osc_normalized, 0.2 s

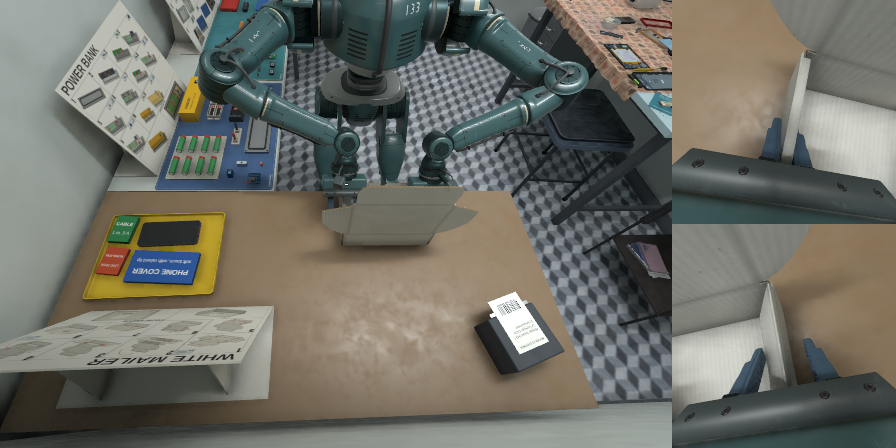R 486 -103 33, 52 0 -85, 0 -100 0, 54. L 487 124 22, 50 0 -87, 0 -100 0, 10. Base. Camera 919 -166 726, -51 5 -86, 4 100 4

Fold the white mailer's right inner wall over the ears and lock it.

[0.000, 0.000, 0.000, 0.008, -0.011, -0.001, 0.67, 0.000, 0.000, 0.000, 0.000, 0.000, 0.000, 0.85, 0.000, 0.000, 0.000]
